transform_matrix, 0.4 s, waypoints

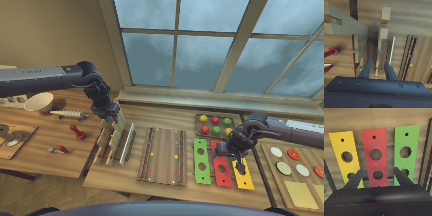R 349 -308 81, 0 0 -100, 10 99 0, 88. L 498 256 188, 0 0 -100, -13 -99 0, 36. Base. Head 0 50. Camera 133 -1 728, 64 0 -77, 0 -100 0
right matrix: -0.995 0.104 -0.003 0.349 0.104 0.995 0.001 -0.308 0.003 0.001 -1.000 0.081; gripper: 0.088
left matrix: 0.992 -0.126 -0.004 0.498 -0.126 -0.992 0.002 0.256 -0.005 -0.001 -1.000 0.188; gripper: 0.036
base: 0.000 0.000 0.000
head: 0.000 0.873

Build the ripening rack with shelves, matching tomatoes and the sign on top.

right matrix: -0.995 0.104 -0.003 0.348 0.104 0.995 0.001 -0.308 0.004 0.001 -1.000 0.081
left matrix: 0.993 -0.120 -0.001 0.498 -0.120 -0.993 -0.005 0.255 -0.001 0.005 -1.000 0.157; gripper: 0.000
head: 0.002 0.873
